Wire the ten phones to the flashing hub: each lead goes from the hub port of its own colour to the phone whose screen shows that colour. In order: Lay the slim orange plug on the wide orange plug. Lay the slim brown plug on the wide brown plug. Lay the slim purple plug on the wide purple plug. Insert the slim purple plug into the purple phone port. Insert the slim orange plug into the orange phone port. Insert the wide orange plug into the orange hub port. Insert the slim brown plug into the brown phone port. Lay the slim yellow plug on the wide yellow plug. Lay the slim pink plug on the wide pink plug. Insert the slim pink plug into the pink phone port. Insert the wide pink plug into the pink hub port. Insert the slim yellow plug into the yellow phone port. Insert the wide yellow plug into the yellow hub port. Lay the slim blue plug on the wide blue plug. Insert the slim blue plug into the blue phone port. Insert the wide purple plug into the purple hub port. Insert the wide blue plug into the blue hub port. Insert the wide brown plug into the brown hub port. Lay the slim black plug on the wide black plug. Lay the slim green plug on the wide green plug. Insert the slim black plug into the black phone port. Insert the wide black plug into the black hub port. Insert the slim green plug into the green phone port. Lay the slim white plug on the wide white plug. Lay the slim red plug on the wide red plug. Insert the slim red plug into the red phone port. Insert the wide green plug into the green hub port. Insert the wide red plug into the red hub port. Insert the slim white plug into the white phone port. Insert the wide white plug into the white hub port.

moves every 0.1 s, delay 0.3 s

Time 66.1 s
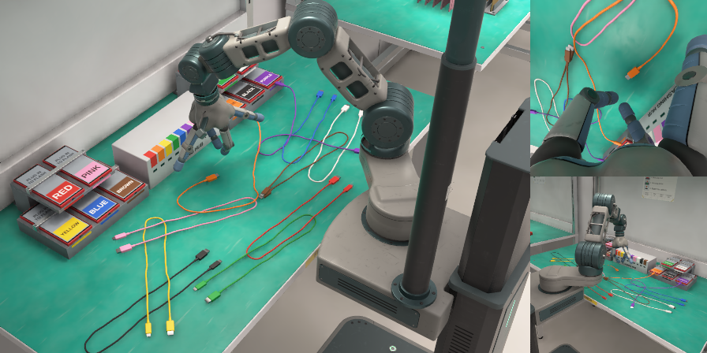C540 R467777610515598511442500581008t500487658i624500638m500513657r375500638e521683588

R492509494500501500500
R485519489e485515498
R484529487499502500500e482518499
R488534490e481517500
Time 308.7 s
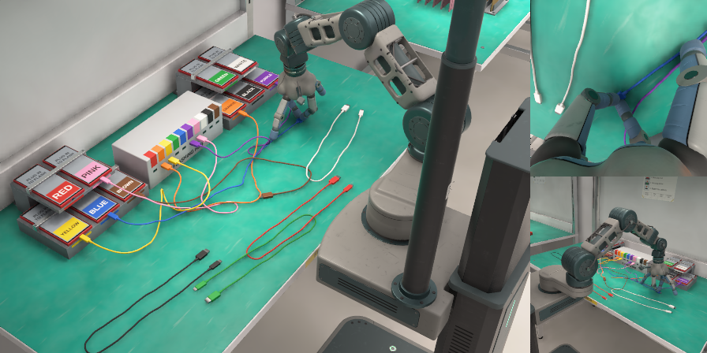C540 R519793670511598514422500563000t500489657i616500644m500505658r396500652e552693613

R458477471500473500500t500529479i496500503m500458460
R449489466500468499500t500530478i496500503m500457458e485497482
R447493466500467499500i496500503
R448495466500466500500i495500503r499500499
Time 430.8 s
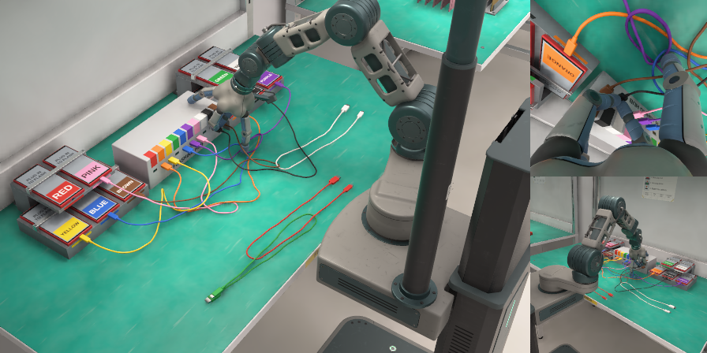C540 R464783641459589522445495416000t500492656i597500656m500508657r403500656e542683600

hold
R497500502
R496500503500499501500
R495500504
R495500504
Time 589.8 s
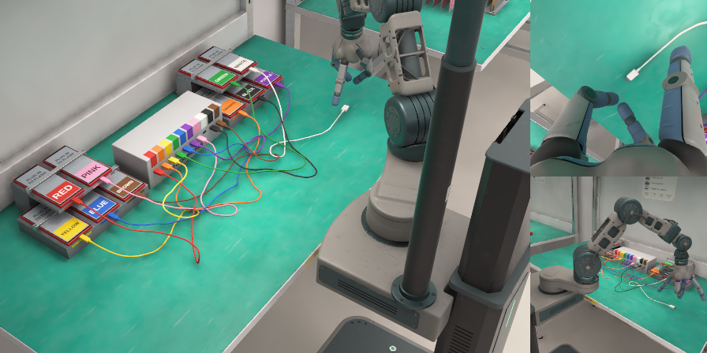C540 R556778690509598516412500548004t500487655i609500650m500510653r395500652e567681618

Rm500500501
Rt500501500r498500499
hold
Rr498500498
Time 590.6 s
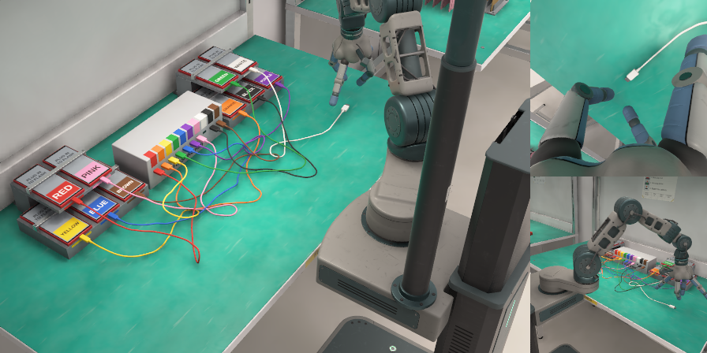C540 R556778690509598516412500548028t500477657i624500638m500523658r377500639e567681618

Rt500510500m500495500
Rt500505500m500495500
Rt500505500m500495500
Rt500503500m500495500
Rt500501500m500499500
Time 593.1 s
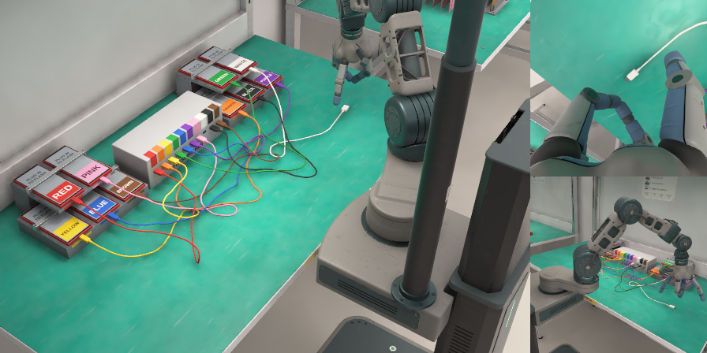C540 R556778690509598516412500548000t500493653i601500654m500505651r398500653e567681618

Rt500482505i520500488m500521506r480500488
Rm500518506
Rt500493502i513500490r487500490
Rt500499500i508500493m500503501
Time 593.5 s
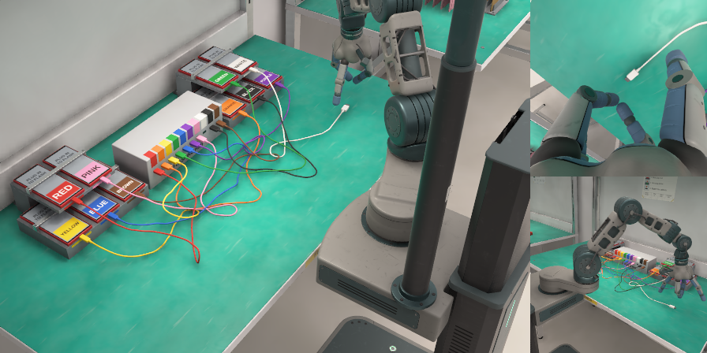C540 R556778690509598516412500548007t500485654i607500651m500511652r393500651e567681618

Rt500501500m500500501
Rt500502500
Rm500499500r499500499
Rm500499500r499500499
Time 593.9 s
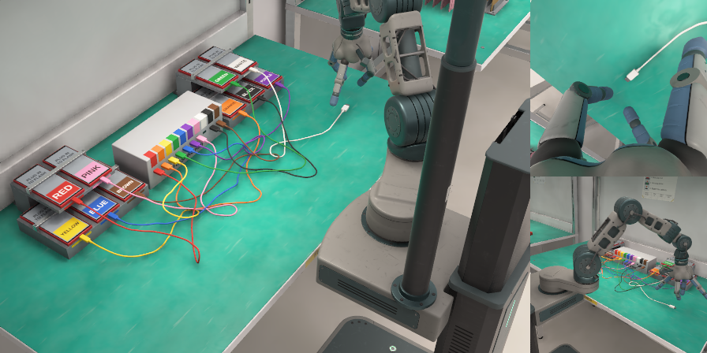C540 R556778690509598516412500548032t500474658i622500640m500525657r378500640e567681618

Rt500501500m500499500
Rm500499500
Rm500499500
Rt500501500m500499500
Rm500499500
hold
Rt500505500m500493500
Rm500490500
Rt500505500m500495500
Rt500505500m500495500
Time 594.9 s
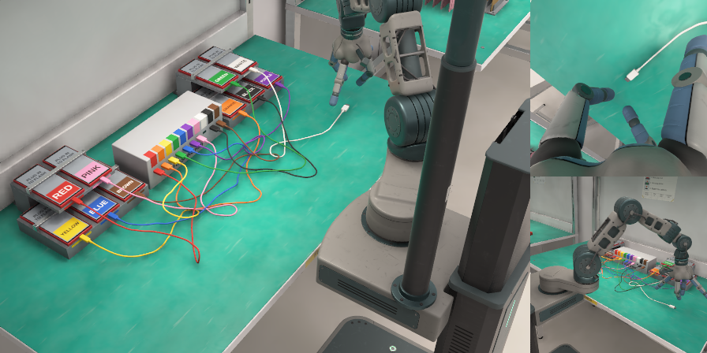C540 R556778690509598516412500548026t500478658i624500638m500523657r376500638e567681618

Rt500502499m500498499
Rt500509495i499500501m500485493r502500501
Rt500502499i500500499m500498499r500500499
Rt500509496i498500501m500487493r503500502
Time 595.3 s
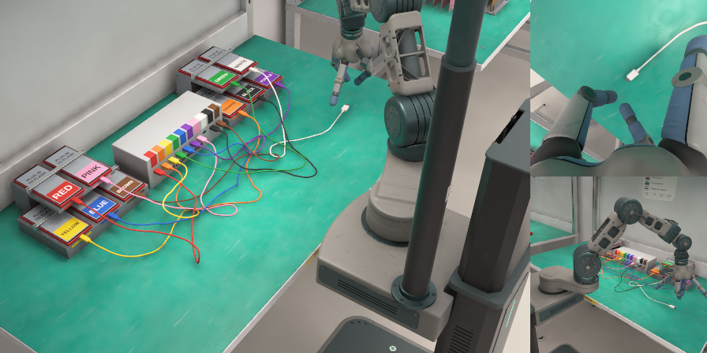C540 R556778690509598516412500548013t500484658i624500638m500515657r376500638e567681618

Rt500514492i494500505m500480486r504500504
Rt500518489i493500505m500475481r505500504
Rt500511494i493500505m500484489r507500505
Rt500504497i493500505m500493495r507500505
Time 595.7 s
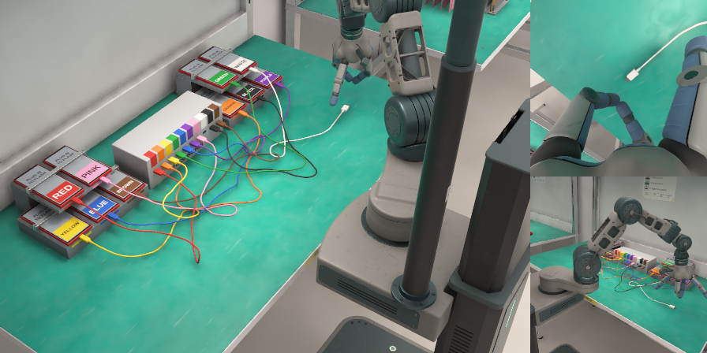C540 R556778690509598516412500548000t500491654i622500639m500506653r378500639e567681618

Rt500498501i493500505m500502501r507500505
Rt500495502i493500505m500506502r507500505
Rr506500504
Rt500501499m500498498
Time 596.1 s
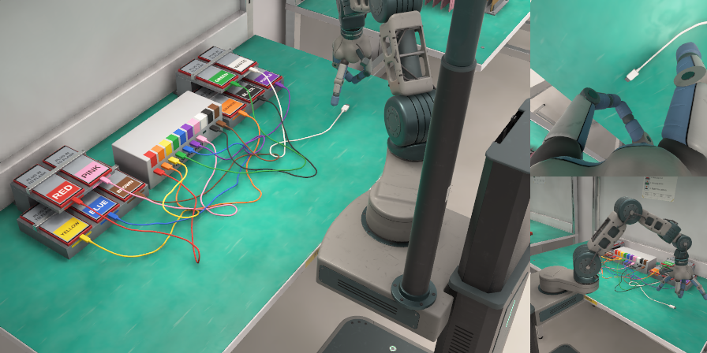C540 R556778690509598516412500548000t500492654i615500645m500505653r385500645e567681618

Rt500511494m500484490
Rt500520487i498500502m500471479r502500502
Rt500522484i496500503m500469473r505500503
Rt500516489i492500504m500477482r508500504
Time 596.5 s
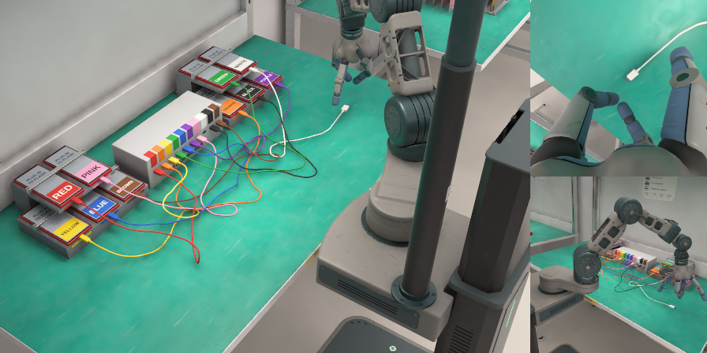C540 R556778690509598516412500548000t500489655i608500650m500508653r392500650e567681618

Rt500511492i493500504m500484487r507500504
Rt500507495i499500501m500489491r501500501
Rt500495500i511500493m500504499r489500494
Rt500485504i521500486m500519505r482500488
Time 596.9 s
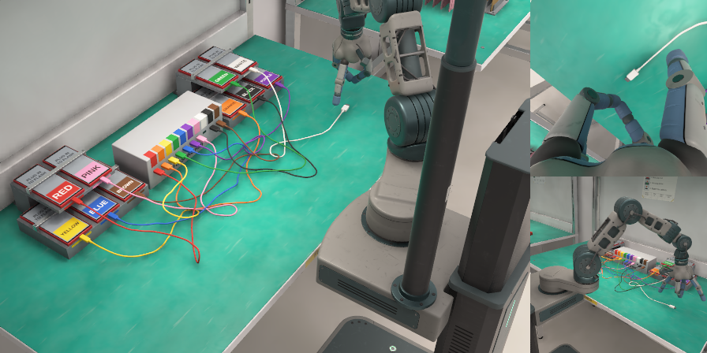C540 R556778690509598516412500548000t500492653i603500653m500504651r398500653e567681618

Rt500483505i519500486m500522507r482500487
Rt500488504m500517506r487500490
Rt500496501i506500495m500507502r492500493
Rt500501500m500501501
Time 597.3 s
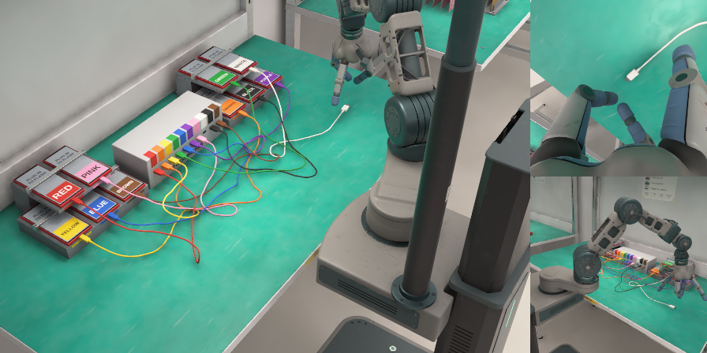C540 R556778690509598516412500548013t500482655i615500645m500514653r387500647e567681618

hold
Rm500499500
Rt500501500m500499500
Rm500499500
Rt500501500m500499500
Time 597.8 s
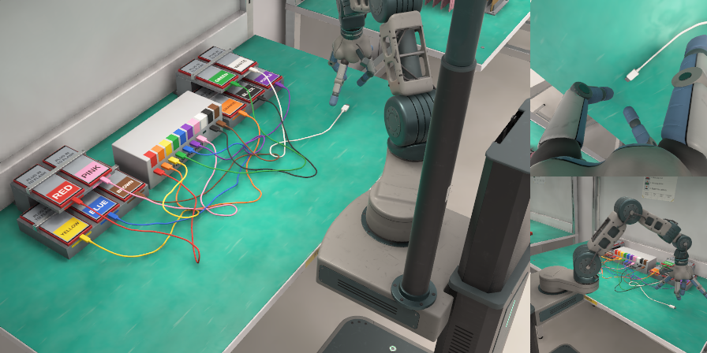C540 R556778690509598516412500548030t500476658i624500638m500525657r376500638e567681618

Rm500499500
Rt500501500m500499500
Rm500499500
hold
Rt500502500m500498500
Rt500505500m500490500
Rt500505500
Rt500505500m500495500
Rt500505500m500497500
Rt500502499m500497499
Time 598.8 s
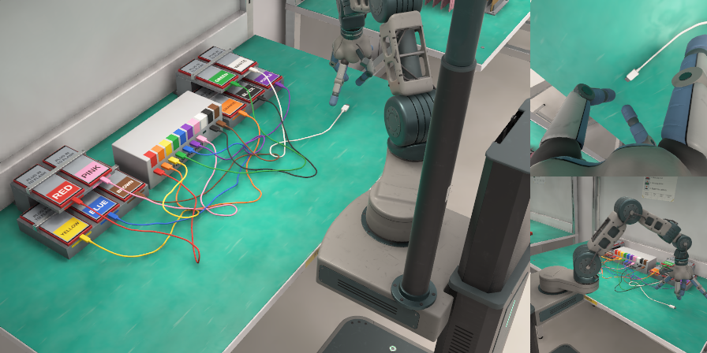C540 R556778690509598516412500548018t500480658i624500638m500518658r376500638e567681618

Rt500508496i498500502m500485493r502500502
Rt500502499i499500500m500497499r501500500
Rt500508496i498500502m500490494r502500502
Rt500512493i495500504m500484489r505500504
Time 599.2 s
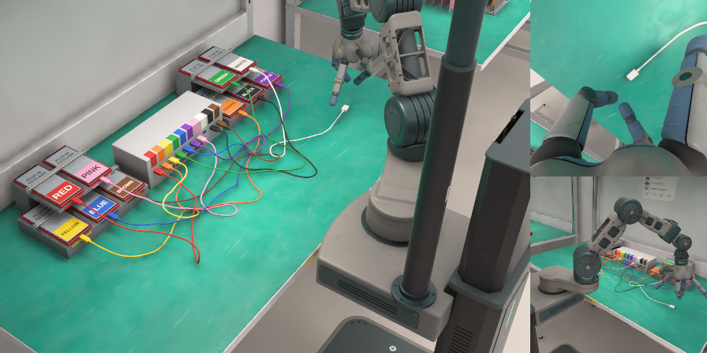C540 R556778690509598516412500548008t500486657i624500638m500513657r376500638e567681618

Rt500512493i493500506r507500506
Rt500507497i493500505m500490494r507500505
Rt500500501i493500505m500499499r507500505
Rt500496502i493500505m500505502r507500505
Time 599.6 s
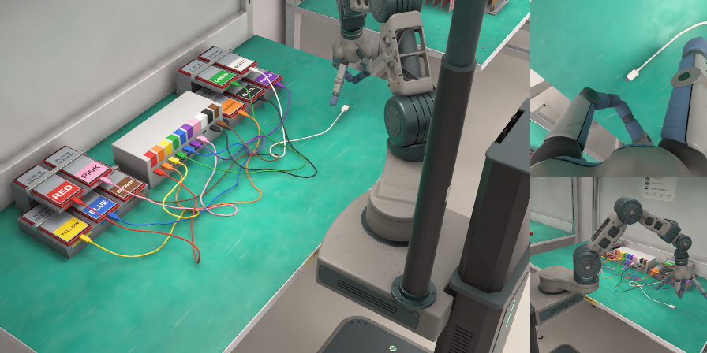C540 R556778690509598516412500548000t500491654i621500640m500505653r378500640e567681618

Rt500495503i499500500m500508504r500500501
Rt500497501i510500492m500504502r490500492
Rt500504497i507500495m500494496r493500495
Rt500511494i498500501m500484491r499500499
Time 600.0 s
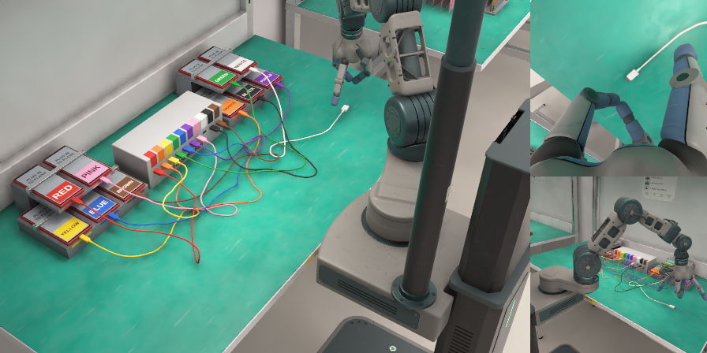C540 R556778690509598516412500548000t500490655i613500647m500507654r387500647e567681618

R497506495t500512493i493500505m500483489r505500504
R493515487501499500500t500511493i493500505m500483488r507500505
R490525484501498500500t500505497i493500505m500491495r507500505e499503498
R492533486500498501500t500498501i493500505m500501500r507500505
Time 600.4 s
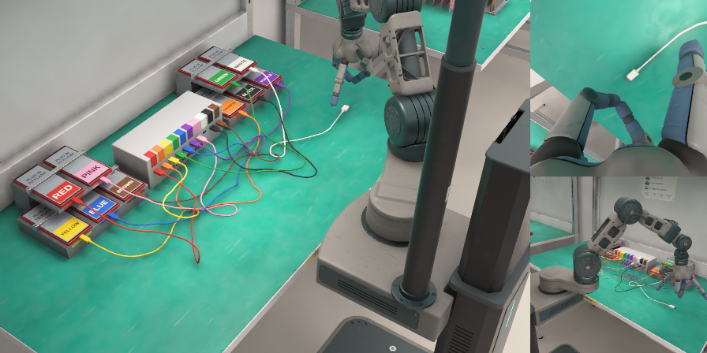C540 R556778690509598516412500548000t500491654i618500643m500506653r381500643e567681618

R496532491t500495502i493500504m500506502r507500505
R498523496500499500500i493500504m500505502r504500503
R498513499t500499501i499500500m500502501r498500499
R500508500t500510495i504500498m500486492r493500495
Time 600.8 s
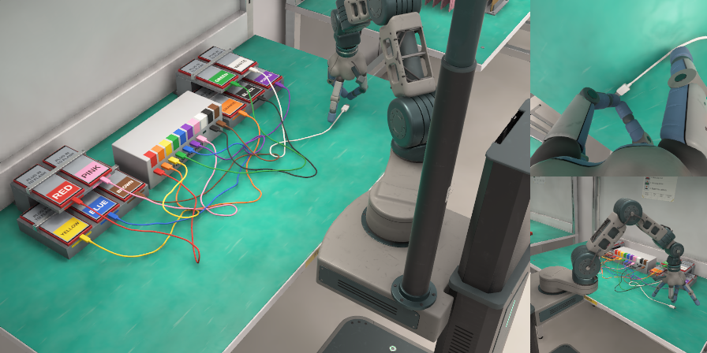C540 R553787684508598516411500546000t500491654i609500650m500506653r389500649e566682618

R500508500t500520488i503500499m500472480r493500495
Rt500495503i505500497m500508504r493500495
Rt500497503i518500487m500505505r488500490
Rt500498503
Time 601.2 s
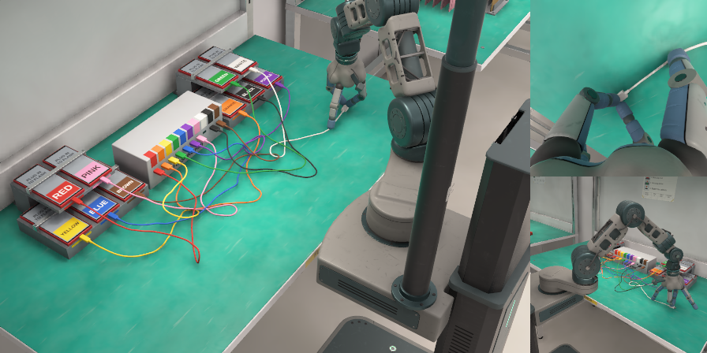C540 R552793684507599515411499546000t500491654i606500651m500506652r389500649e565684621

Rt500503501m500500502
Rt500504501m500497501
Rt500505500m500496500r499500499
Rt500505500m500495500
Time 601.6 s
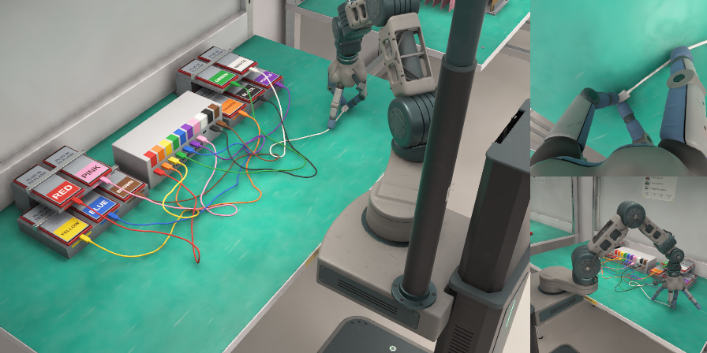C540 R553794685507599515411499546002t500489657i611500649m500510657r377500640e566685621

Rt500506500m500494500
Rt500506499m500493499
Rt500512493i511500491m500483490r502500501
Rt500525483i506500496m500464474r504500504
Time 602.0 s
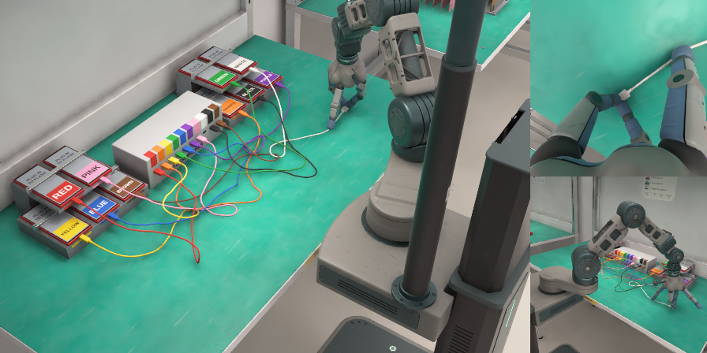C540 R553794685507599515411499546000t500492658i611500649m500509658r376500638e566685621

R500500500500500500500t500535472i500500499m500452455r507500506
Rt500536472i497500502m500451454r507500505
Ri495500503m500451453r507500505
Ri493500504r507500505
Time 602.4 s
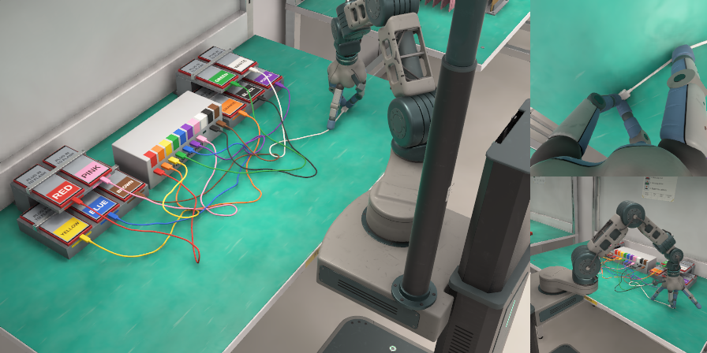C540 R553794684507598516411499546000t500493659i611500648m500508659r378500639e565684621

Ri493500504r507500505
R500500500500500500500r507500505
Ri493500504r507500505
Ri493500504r507500504
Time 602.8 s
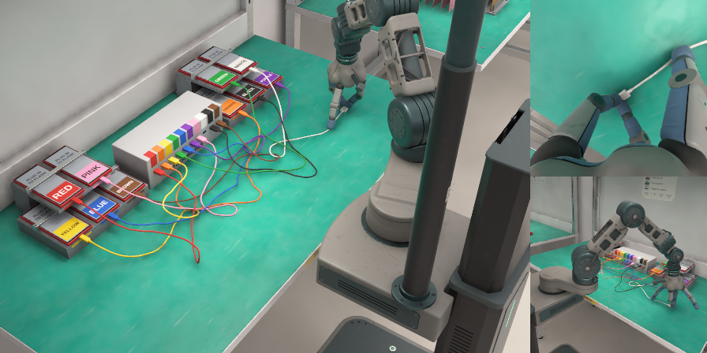C540 R553794684507599515411499545000t500494659i610500649m500508660r387500647e565684621

Rr507500504
Ri493500504
Rt500529477i496500502m500457462r499500499
Rt500510490i506500496m500480483r488500492
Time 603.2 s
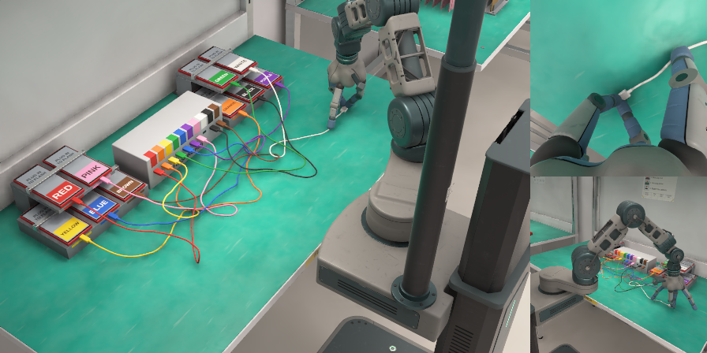C540 R553793684506599515411499545000t500494659i609500649m500508660r396500653e566684621

Rt500490499i513500490m500505496r485500491
R499501500t500487499i514500489m500512498r486500490
Rt500488501i513500489m500514501r488500490
Rt500494501i505500496m500509502r492500493
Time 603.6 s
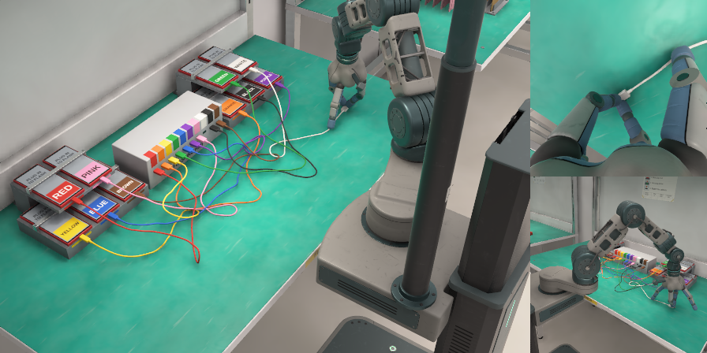C540 R553793684507599515411499545000t500492657i611500648m500508658r392500650e566684621

hold
hold
R499497499
R499494497501500499500
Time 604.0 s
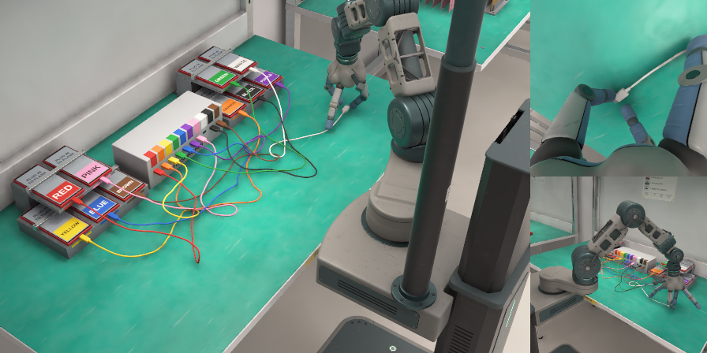C540 R553794684507599515411499545020t500480658i624500637m500519657r378500640e566684621

R499486497
R499478499501500499500
R500479500
R500486500
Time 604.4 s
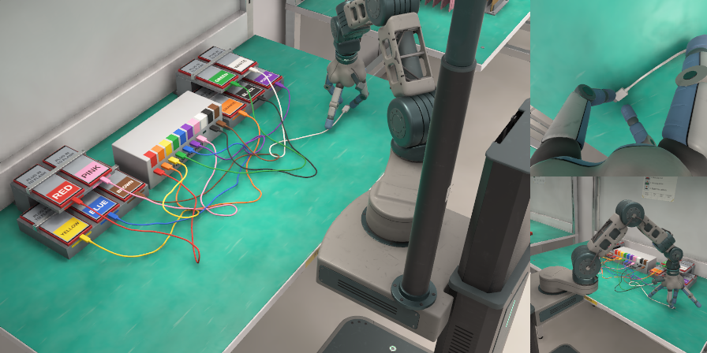C540 R552792684508598516411500545020t500480658i624500638m500520658r376500638e565684620

R500493500
R500497500
hold
hold
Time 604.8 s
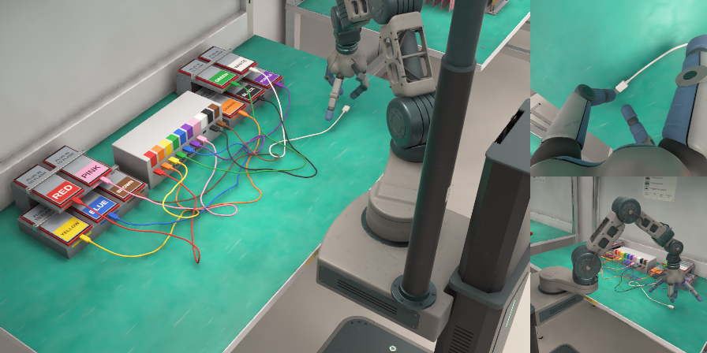C540 R552784684508598517411500545020t500480658i624500638m500520658r376500638e566680616

hold
R501496502t500506500m500494500
R503491504
R506487510t500506500m500494500
R508485514t500508496i498500502m500489494r502500501
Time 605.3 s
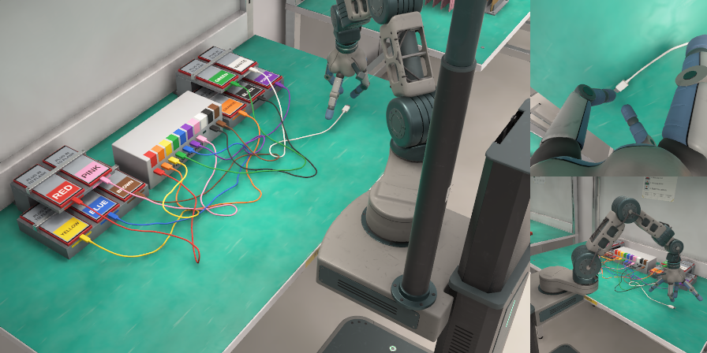C540 R552784684508598516411500545020t500480658i624500638m500520658r376500638e566680616

R507489514t500501500i501500500m500498500r499500500
R505495509
R502499505i501500499
Rt500499500
